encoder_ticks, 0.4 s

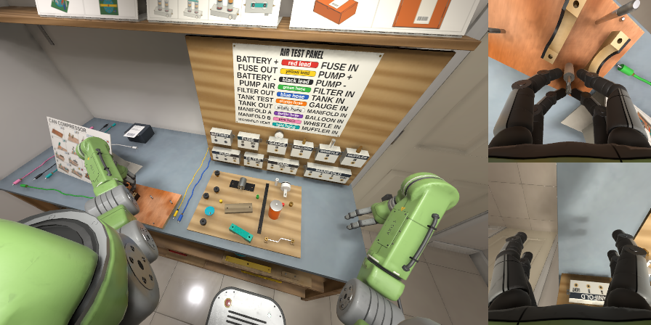R joints 25 -19 73 71 106 163 -13, 447 -368 150, 11 -5 -99, -8 99 -6, 126, tips 18 -74 147, 18 74 147, -18 74 147, -18 -74 147. L joints 53 40 24 33 40 -118 -75, 430 668 60, 1 1 -100, -48 88 0, 21, tips 18 18 146, 18 -19 146, -18 -12 146, -18 9 147. Torso joints 759. Base. Camera 110 20 744, 65 15 -74, 23 -97 0
2333,1830,2876,2858,3259,3903,1897,126,18,-74,147,18,74,147,-18,74,147,-18,-74,147,2656,2502,2320,2421,2503,705,1198,21,18,18,146,18,-19,146,-18,-12,146,-18,9,147,759,0,0,2048

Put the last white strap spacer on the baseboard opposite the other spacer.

2334,1830,2876,2858,3260,3902,1897,126,18,-74,147,18,74,147,-18,74,147,-18,-74,147,2656,2497,2337,2422,2514,685,1209,28,18,22,146,18,-22,146,-18,-22,146,-18,22,147,759,0,0,2048
